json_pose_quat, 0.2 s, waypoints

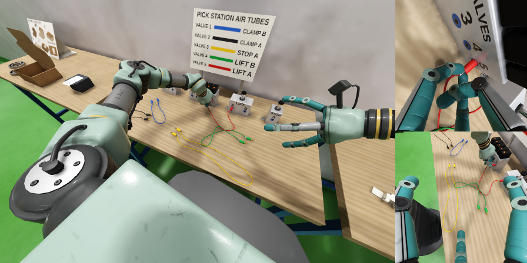R 436 -29 317, 9 81 -58, 83 -38 -40, 142, tips 0 -82 147, 71 41 147, -71 41 147. L 685 332 49, 51 -9 -86, 85 19 49, 15, tips 0 -28 100, 10 3 144, -8 0 145. Base. Head 33 52. Camera 91 42 607, 52 33 -79, 54 -84 0
{"right": {"position": [0.436, -0.029, 0.317], "rotation": [0.379, -0.793, -0.405, -0.253], "gripper": 0.142, "thumb": [0.000, -0.082, 0.147], "index": [0.071, 0.041, 0.147], "middle": [-0.071, 0.041, 0.147]}, "left": {"position": [0.685, 0.332, 0.049], "rotation": [0.232, 0.622, 0.735, 0.136], "gripper": 0.015, "thumb": [0.000, -0.028, 0.100], "index": [0.010, 0.003, 0.144], "middle": [-0.008, 0.000, 0.145]}, "base": [0.000, 0.000, 0.000], "head": [0.569, 0.905]}

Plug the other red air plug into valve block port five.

{"left": {"position": [0.685, 0.332, 0.051], "rotation": [0.232, 0.623, 0.735, 0.136], "gripper": 0.000, "thumb": [0.000, -0.029, 0.102], "index": [0.001, 0.006, 0.139], "middle": [0.002, 0.000, 0.140]}}
